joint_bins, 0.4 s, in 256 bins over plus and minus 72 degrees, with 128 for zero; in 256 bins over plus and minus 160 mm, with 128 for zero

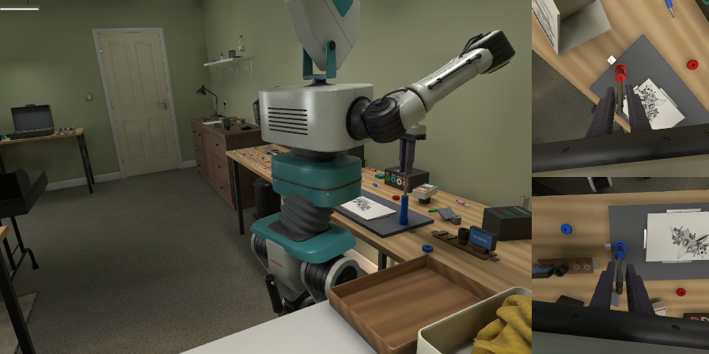R joints 123 28 -122 114 -68 66 98, 388 -110 211, 0 0 -100, 42 91 0, 19. L joints 95 49 -92 97 -87 91 -93, 484 255 211, 0 0 -100, 64 -77 0, 19. Torso joints 385. Base. Camera -702 -735 576, 57 77 -29, 79 -61 -7

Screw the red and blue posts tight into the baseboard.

122 131 136 128 124 136 50 38 131 128 125 129 129 127 208 39 124 128 128 128
